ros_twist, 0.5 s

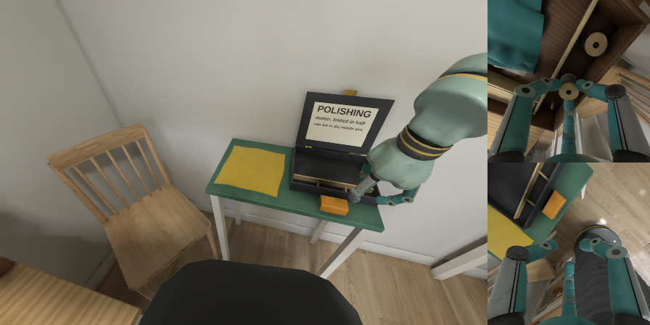R 389 -233 226, 17 0 -98, -98 0 -17, 40, tips 0 -28 147, 24 14 147, -24 14 147. L 201 788 70, 0 0 -100, 62 78 0, 26, tips 0 21 145, 18 -10 145, -18 -10 146. Base. Camera 106 11 550, 73 8 -68, 11 -99 0

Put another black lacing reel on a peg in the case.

right_twist: {linear: {x: 0.000, y: 0.000, z: 0.000}, angular: {x: 0.00, y: 0.00, z: 0.00}}
right_gripper: {position: 0.041}
right_thumb: {thumb_x: 0.000, thumb_y: 0.000, thumb_z: 0.000}
right_index: {index_x: 0.000, index_y: 0.000, index_z: 0.000}
right_middle: {middle_x: 0.000, middle_y: 0.000, middle_z: 0.000}
left_twist: {linear: {x: 0.000, y: 0.000, z: -0.018}, angular: {x: 0.00, y: 0.00, z: 0.00}}
left_gripper: {position: 0.011}
left_thumb: {thumb_x: 0.000, thumb_y: 0.000, thumb_z: 0.000}
left_index: {index_x: 0.000, index_y: 0.000, index_z: 0.000}
left_middle: {middle_x: 0.000, middle_y: 0.000, middle_z: 0.000}
cmd_vel: {linear: {x: 0.000, y: 0.000}, angular: {z: 0.000}}
